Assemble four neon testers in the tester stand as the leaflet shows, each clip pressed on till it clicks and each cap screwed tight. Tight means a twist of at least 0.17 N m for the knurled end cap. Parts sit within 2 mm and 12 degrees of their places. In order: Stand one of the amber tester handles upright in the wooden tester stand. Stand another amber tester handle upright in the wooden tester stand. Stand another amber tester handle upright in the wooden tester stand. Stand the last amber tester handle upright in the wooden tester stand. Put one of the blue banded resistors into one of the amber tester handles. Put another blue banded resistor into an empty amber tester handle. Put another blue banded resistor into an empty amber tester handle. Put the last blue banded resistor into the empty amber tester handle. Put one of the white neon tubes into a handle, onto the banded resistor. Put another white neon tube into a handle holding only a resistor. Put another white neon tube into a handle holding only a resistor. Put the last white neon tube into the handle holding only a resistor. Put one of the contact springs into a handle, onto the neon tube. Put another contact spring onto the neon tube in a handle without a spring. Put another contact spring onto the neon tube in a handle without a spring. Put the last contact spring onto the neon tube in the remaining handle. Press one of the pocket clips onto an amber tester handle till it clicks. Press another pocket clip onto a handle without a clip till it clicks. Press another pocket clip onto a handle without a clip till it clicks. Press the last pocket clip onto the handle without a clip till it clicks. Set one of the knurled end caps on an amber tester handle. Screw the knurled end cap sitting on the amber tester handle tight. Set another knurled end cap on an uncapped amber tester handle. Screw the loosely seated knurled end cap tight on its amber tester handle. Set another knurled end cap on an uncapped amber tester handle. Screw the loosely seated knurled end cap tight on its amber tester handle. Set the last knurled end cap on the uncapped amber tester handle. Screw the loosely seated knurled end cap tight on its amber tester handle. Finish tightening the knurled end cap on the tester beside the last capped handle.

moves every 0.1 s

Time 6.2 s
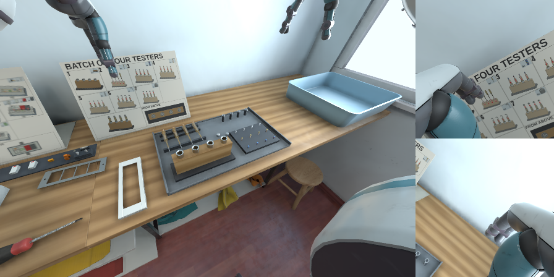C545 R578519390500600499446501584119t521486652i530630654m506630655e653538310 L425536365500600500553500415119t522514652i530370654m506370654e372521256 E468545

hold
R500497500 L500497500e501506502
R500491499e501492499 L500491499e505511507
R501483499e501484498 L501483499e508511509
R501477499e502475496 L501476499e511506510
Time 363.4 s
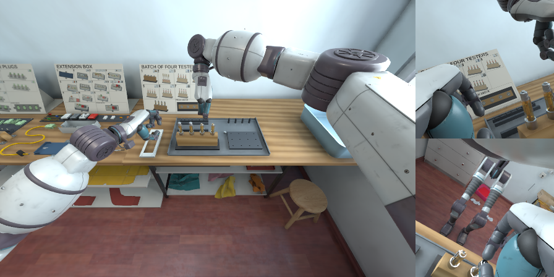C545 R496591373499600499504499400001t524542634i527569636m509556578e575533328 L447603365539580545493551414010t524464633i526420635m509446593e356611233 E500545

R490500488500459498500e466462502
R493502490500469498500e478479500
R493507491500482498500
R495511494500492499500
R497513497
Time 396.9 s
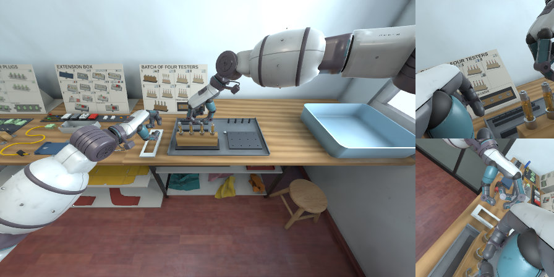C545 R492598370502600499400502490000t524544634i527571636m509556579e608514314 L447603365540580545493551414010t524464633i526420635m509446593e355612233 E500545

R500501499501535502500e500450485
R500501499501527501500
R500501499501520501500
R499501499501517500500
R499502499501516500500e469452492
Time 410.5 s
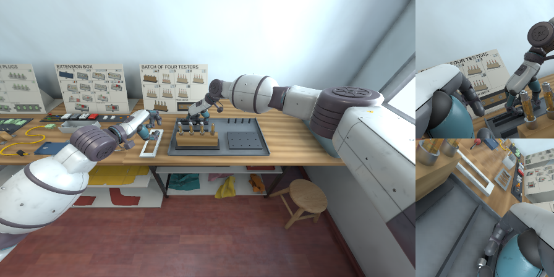C545 R485631409499598518400500499009t524537633i526579635m508555593e588553324 L447603365540580545493551414010t524464633i526420635m509446593e356612233 E500545

hold
hold
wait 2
R500501500
R500503501
R500503501
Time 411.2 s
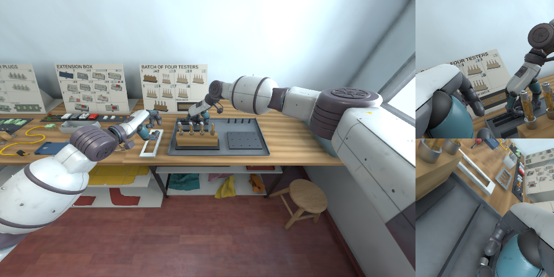C545 R485632409499598519400499499009t524537633i526579635m508555593e587554324 L447603365540580545493551414010t524464633i526420635m509446593e356612233 E500545

R501503500
R501502500
R501502500
R500501500
hold
hold
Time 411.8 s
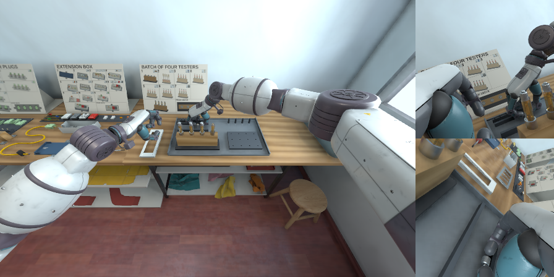C545 R485633409499598519400499499009t524537633i526579635m508555593e587554324 L447603365540580545493551414010t524464633i526420635m509446593e356612233 E500545

Rt500505500i501497500
Rt500506500i501495500
hold
Ri500495500
Rt499502500i500495500
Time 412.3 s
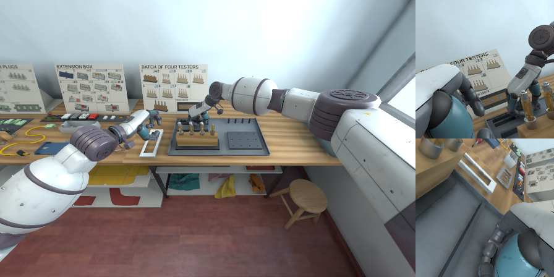C545 R485633409499598519400499499001t525543633i527574635m508555593e587554324 L447603365540580545493551414010t524464633i526420635m509446593e356612233 E500545

Rt500499500i500498500
Rt500500499i500500499m500500499
Ri500500499m500500496
R501500500t500502499i500498499
R502499498m500500496
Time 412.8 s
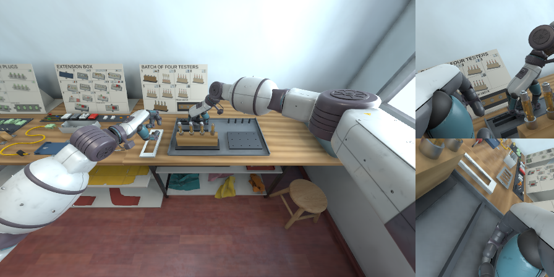C545 R485633409499598519400499499000t524543633i527572635m508555589e588554324 L447603365540580545493551414010t524464633i526420635m509446593e356612233 E500545

R505499496i500498500m500500497
R506499495m500500497
R509499495500501500500
R513499495500503500500t500503499e514493496
R516500495500505500500e517491495
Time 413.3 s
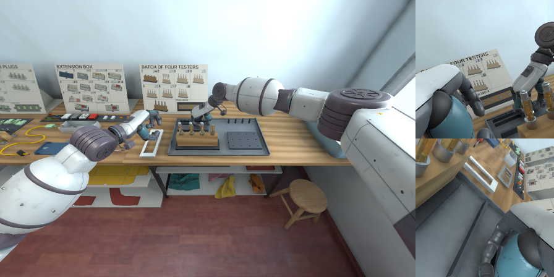C545 R489633407500598519400500501000t524543633i527571635m508555586e593553323 L447603365540580545493551414010t524464633i526420635m509446593e356612233 E500545

R517500495500505500500
R518501494499504500500
R518499496499504500500
R518499497500504500500
R517500497500504500500
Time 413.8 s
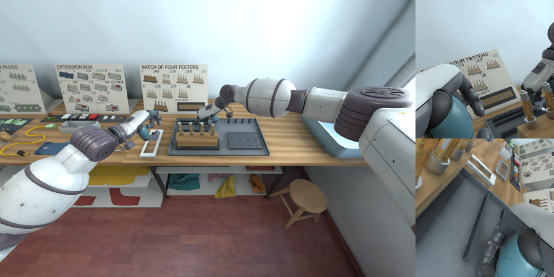C545 R498633405501598518400500509000t524543633i527571635m508555586e601551320 L447603365540580545493551414010t524464633i526420635m509446593e356612233 E500545

R518500497500504500500e516494493
R518500496500504500500e516493493
R516500497500504500500e513494494
R512501497499503500500e510497495
R509500499e506498497
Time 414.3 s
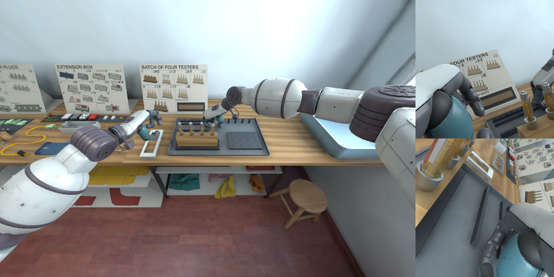C545 R506633403503598518401500516000t524543633i527571635m508555586e608548317 L447603365540580545493551414010t524464633i526420635m509446593e356611233 E500545

R508501499
R505500500
R502500499
hold
hold
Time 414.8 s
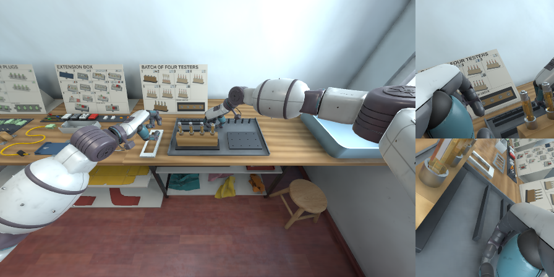C545 R508633403503598518401500516000t524543633i527571635m508555586e610548316 L447603365540580545493551414010t524464633i526420635m509446593e356612233 E500545

hold
R500501500t501502500i500499500
Rt500501500
R500501500t500499500i500501500
hold
Rt500499500i500502500
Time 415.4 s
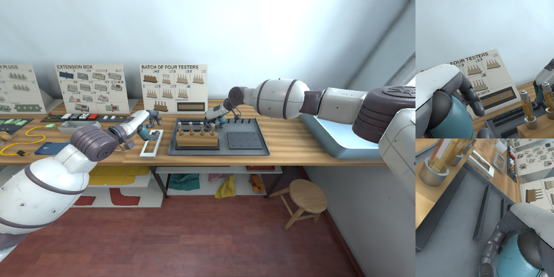C545 R508633403503598518401500516001t524542633i527572635m508555586e610548316 L447603365540580545493551414010t524464633i526420635m509446593e356612233 E500545

Rt500498500i500503500m500500501
Rt500495500i499506500m500500503
R500498500t500494500i499507500m500500505
R500493500m500500505
R500488500500501500500m500500504
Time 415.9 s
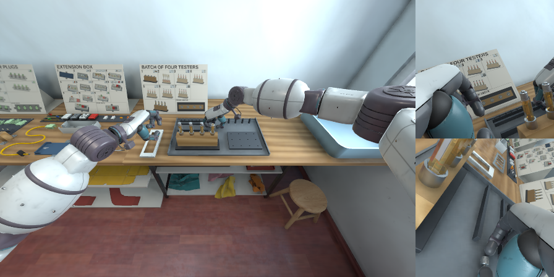C545 R508633403503598518401500516010t524536633i526580635m508554590e610548316 L447603365540580545493551414010t524464633i526420635m509446593e356612233 E500545

R500488500498504502500
R501490501494509504500
R502494502489517507500e503494499
R502494503485524509500
R502495502483529511500
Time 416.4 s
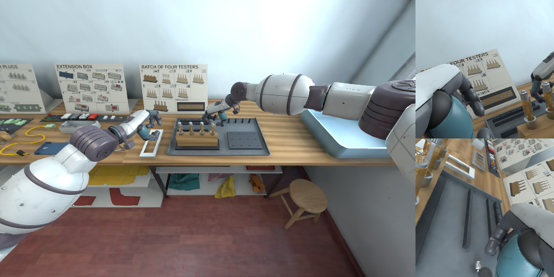C545 R509628403497600504407496538011t524536633i526581636m508554592e611544315 L447603365540580545493551414010t524464633i526420635m509446593e356612233 E500545

R502494501481532512500
R503496500480533513500e508488495
R504499500481533514500
R504500500486532515500
R505503497491530516500e515482491
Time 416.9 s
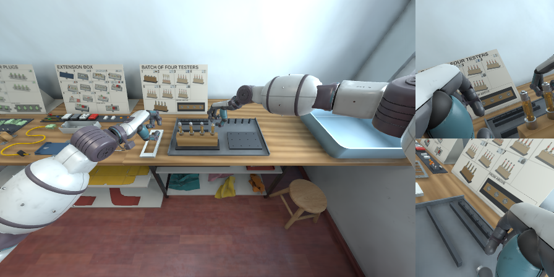C545 R509626402470593481444498583011t524536633i526581636m508554592e616540313 L447603365540580545493551414010t524464633i526420635m509446593e356612233 E500545

R504501497496524513500e511477493
R502500497498516509500e504479497
R500502498499511506500
R501502499499509505500
R501502499499508504500e494480502
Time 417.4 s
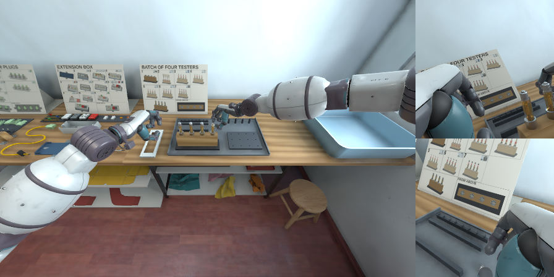C545 R509627402451587488470496595011t524536633i526581636m508554592e618530311 L447603365540580545493551414010t524464633i526420635m509446593e356612233 E500545

R501502498499508504500e498488500
R502502498499508505500e505502497
R501502498498508505500e515521492
R502502499498509505500e522537487
R503504498498514507500e528553481
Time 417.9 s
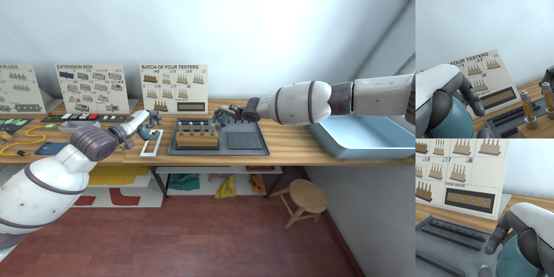C545 R509627401443582493483496599011t524536633i526581636m508554592e622534309 L447603365540580545493551414010t524464633i526420635m509446593e356612233 E500545

R505503498499518510500e528558477
R505504497499519511500e523554478
R503501498499517510500e515547481
R502503497499513508500
R501502499499508505500
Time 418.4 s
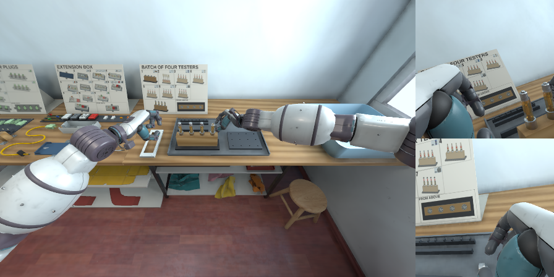C545 R510628400432573509512499599011t524536633i526581636m508554592e631558300 L447603365540580545493551414010t524464633i526420635m509446593e356612233 E500545

hold
R499501500500501501500
hold
hold
hold
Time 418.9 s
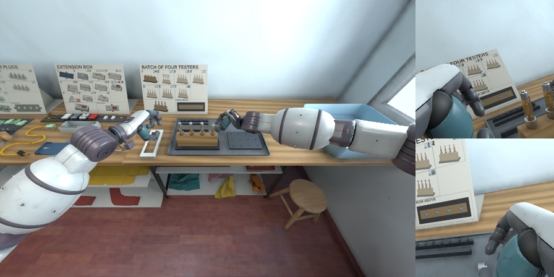C545 R511629400430570512517500599011t524536633i526581636m508554592e632561299 L447603365540580545493551414010t524464633i526420635m509446593e356612233 E500545

R496503502500496500500
R493505505500493500500
R492506507500492500500
R494507506500492500500
R497506504
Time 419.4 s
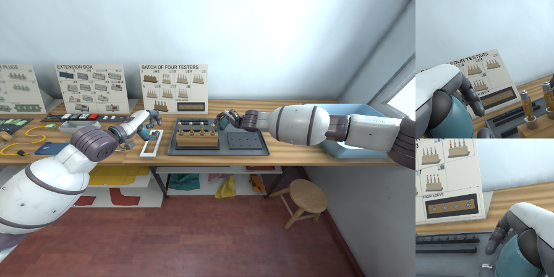C545 R508631401429570506508500600011t524536633i526581636m508554592e628556302 L447603365540580545493551414010t524464633i526420635m509446593e356612233 E500545

R499506502
hold
R500502500
R500500500
hold
